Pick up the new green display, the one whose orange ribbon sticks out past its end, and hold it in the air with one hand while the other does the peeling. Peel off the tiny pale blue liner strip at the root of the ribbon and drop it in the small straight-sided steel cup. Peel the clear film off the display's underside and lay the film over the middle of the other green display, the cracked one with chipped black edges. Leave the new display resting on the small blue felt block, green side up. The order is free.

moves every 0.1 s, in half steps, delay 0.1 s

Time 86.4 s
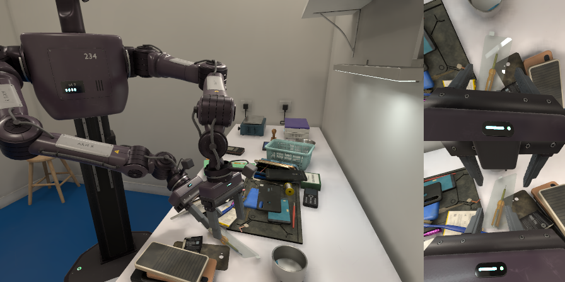C519 R499603381569557455445500416043e377540389 L508598369516597484433499426083e499510451

R492512496
R492512496
R494510496
R494508496
R494504500
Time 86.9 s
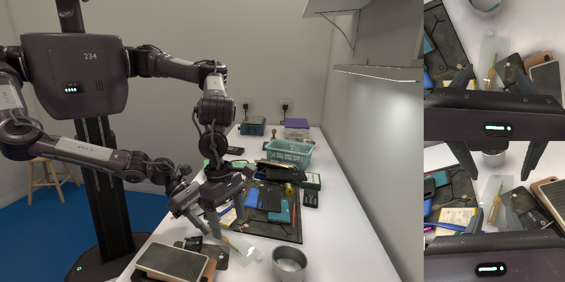C519 R497606379569557455445500416043e376541389 L508598369516597484433499426083e499510451

hold
R496500500
hold
L498502500502500500500
L502516500504504502500
L504530498508508506500
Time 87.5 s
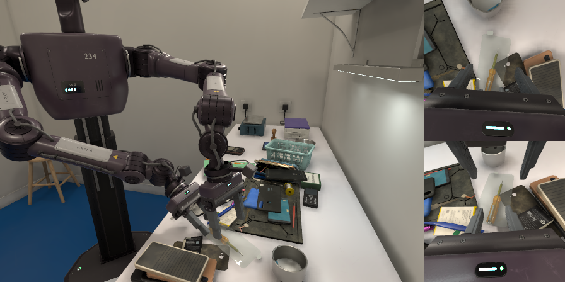C519 R497607379569557455445500416043e376541389 L508598369516598485433500426083e498510450

L506538498510510507500
L506538498508510508500
L502532502504506506500
L498526504502502502500
L498522504
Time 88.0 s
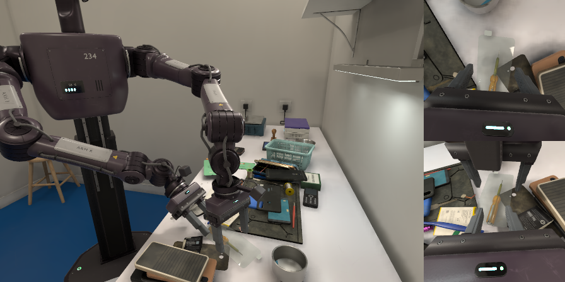C519 R497607379569557455445501416043e376541389 L510608368509599491427500432083e493514443

L496518502
L496510502
hold
hold
L498496502500500500497
hold
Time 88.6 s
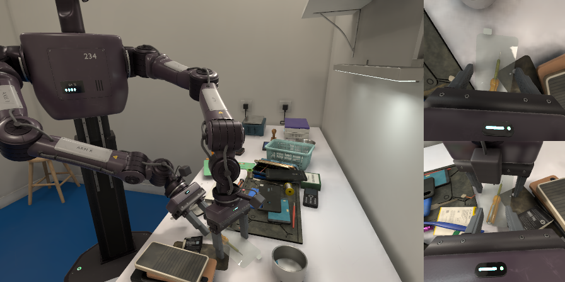C519 R497607379569557455445500416043e376541389 L510612368509599492427501432083e491516442

hold
L496498502500500500497
hold
L496498502500500500497
hold
